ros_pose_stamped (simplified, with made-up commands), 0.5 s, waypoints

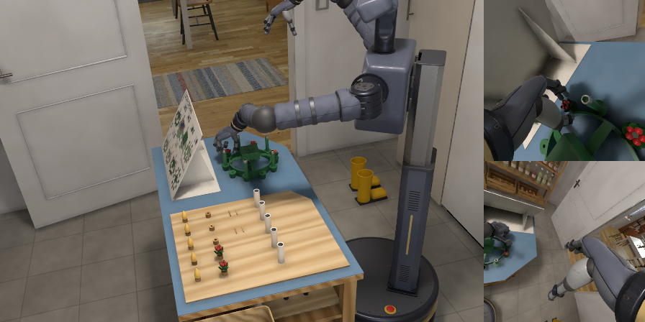R 481 -167 481, 0 0 -100, 100 0 0, 96, tips 15 -12 123, 21 106 124, 4 106 125, -13 107 122, -28 104 102. L 642 103 55, 0 0 -100, -100 -9 0, 38, tips 15 -20 124, 24 -73 125, 6 -73 125, -10 -41 66, -22 -40 58. Base. Camera -154 1746 1161, 35 -77 -54, -93 -36 -8
right_pose: {position: {x: 0.4812, y: -0.1667, z: 0.4806}, orientation: {x: -0.707, y: -0.707, z: 0.000, w: 0.000}}
right_gripper: {position: 0.0960}
right_thumb: {thumb_x: 0.0149, thumb_y: -0.0120, thumb_z: 0.1231}
right_index: {index_x: 0.0211, index_y: 0.1056, index_z: 0.1242}
right_middle: {middle_x: 0.0040, middle_y: 0.1063, middle_z: 0.1253}
right_ring: {ring_x: -0.0125, ring_y: 0.1067, ring_z: 0.1216}
right_little: {little_x: -0.0281, little_y: 0.1044, little_z: 0.1022}
left_pose: {position: {x: 0.6425, y: 0.1029, z: 0.0547}, orientation: {x: -0.739, y: 0.674, z: -0.001, w: 0.001}}
left_gripper: {position: 0.0381}
left_thumb: {thumb_x: 0.0148, thumb_y: -0.0203, thumb_z: 0.1241}
left_index: {index_x: 0.0240, index_y: -0.0734, index_z: 0.1252}
left_middle: {middle_x: 0.0064, middle_y: -0.0733, middle_z: 0.1254}
left_ring: {ring_x: -0.0103, ring_y: -0.0406, ring_z: 0.0655}
left_little: {little_x: -0.0215, little_y: -0.0396, little_z: 0.0583}
base: {forward: 0.0000, left: 0.0000, turn_left: 0.000}

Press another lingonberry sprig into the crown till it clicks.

right_pose: {position: {x: 0.4812, y: -0.1666, z: 0.4805}, orientation: {x: -0.707, y: -0.707, z: 0.000, w: 0.000}}
left_pose: {position: {x: 0.6283, y: 0.1183, z: 0.1166}, orientation: {x: -0.757, y: 0.654, z: -0.001, w: 0.001}}
left_gripper: {position: 0.0398}
left_thumb: {thumb_x: 0.0149, thumb_y: -0.0196, thumb_z: 0.1241}
left_index: {index_x: 0.0240, index_y: -0.0743, index_z: 0.1252}
left_middle: {middle_x: 0.0064, middle_y: -0.0743, middle_z: 0.1254}
left_ring: {ring_x: -0.0104, ring_y: -0.0405, ring_z: 0.0655}
left_little: {little_x: -0.0211, little_y: -0.0391, little_z: 0.0592}
base: {forward: -0.0002, left: 0.0000, turn_left: 0.000}
